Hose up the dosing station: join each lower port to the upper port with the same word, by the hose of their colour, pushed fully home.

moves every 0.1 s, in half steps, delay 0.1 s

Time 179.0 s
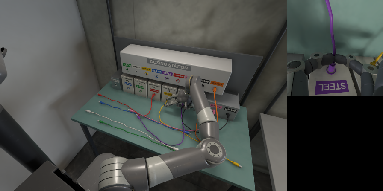C541 R565694443494596528405486527000t500485659i530615665m500507662r470614665e567649328

R498494499t500492500i500508493m500514500
R496476500m500509501
R485460500m500503500
R463452500t500499500i500501499
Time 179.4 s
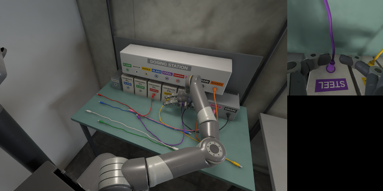C541 R565691443494596528405486527020t500478658i530624657m500521660r470625657e567646328

R441452501
R421456502500498500500e495482513
R413466501500494500500e495492513
R414482492501486498500e498496506
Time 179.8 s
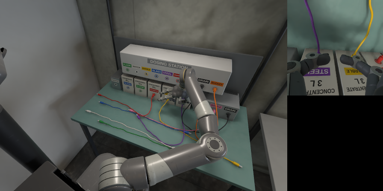C541 R550681444494596528404487526021t500477658i530625657m500521660r470625657e566641330

R417494481503478497500e502500496
R416500472503472497500e504510491
R414504468505468498500e505516489
R412508468505466498500e504516491
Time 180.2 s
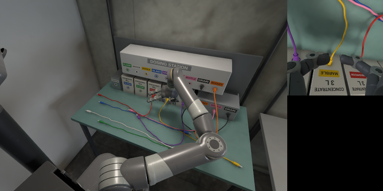C541 R531679439492595529401489508021t500477658i530625657m500521660r470625657e566643329

R415510465505464498500e502516494
R417510465505466498500e502516496
R417510465505466498500e500516500
R417514465505466498500e501524503
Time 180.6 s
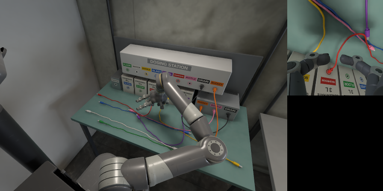C541 R512682432487594531402492482021t500477658i530625657m500521660r470625657e567646328

R419516466506466500500e500524506
R422522468506468500500e498524506
R434530472504474500500e495526511
R451540482502480501500e497528507
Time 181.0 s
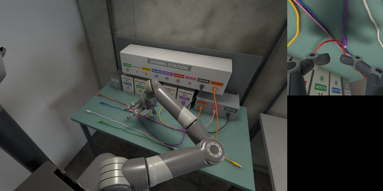C541 R494686425481593531410496458021t500477658i530625657m500521660r470625657e566651330

R470546488502488501500e497532501
R487542495e500530494
R497534497499498502500e500522494
R500518500e502512496
